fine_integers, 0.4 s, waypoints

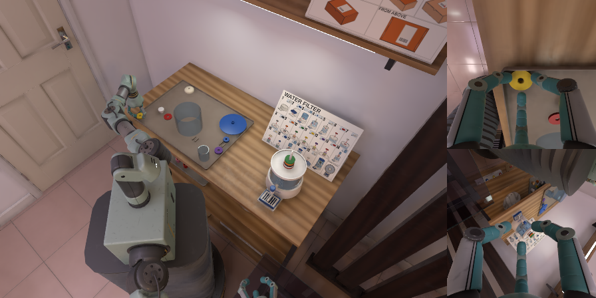R 354 -248 299, -1 76 -64, -1 64 76, 40, tips 0 -28 147, 24 14 147, -24 14 147. L -146 780 28, 0 0 -100, 26 97 0, 38, tips 0 27 147, 23 -13 146, -23 -13 147. Base. Camera 254 -421 1268, 4 59 -81, 100 -9 -2
35432,-24827,29866,165,-28419,-13220,4017,0,-2833,14659,2443,1369,14678,-2408,1412,14681,-14585,78001,2822,4099,31114,-40,3775,0,2677,14682,2338,-1332,14636,-2345,-1328,14664,0,0,0

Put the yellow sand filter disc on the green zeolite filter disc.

35429,-24830,29867,164,-28404,-13247,4022,0,-2897,14737,2440,1357,14683,-2468,1366,14689,-14633,77985,2622,4094,31124,-27,2820,0,2077,14682,1905,-1114,14671,-1844,-1128,14664,1,-25,-3
